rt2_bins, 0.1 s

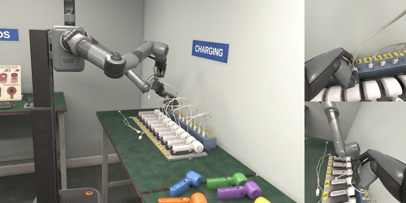R 546 -105 318, -11 1 -99, 41 91 -3, 0, tips 18 38 108, 24 50 109, 6 45 63, -14 43 56. L 683 -27 114, 11 -41 -91, -94 -33 3, 0, tips 16 -35 107, 24 -53 109, 6 -45 64, -14 -42 57. Base. Camera 145 -1721 627, 22 94 -25, 97 -22 5

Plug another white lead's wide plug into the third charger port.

0 131 128 125 128 127 127 255 128 128 128 128 128 128 128 128 128 128 128 128 135 127 123 127 128 129 254 128 128 128 128 128 128 128 128 128 128 128 128 128 128 128
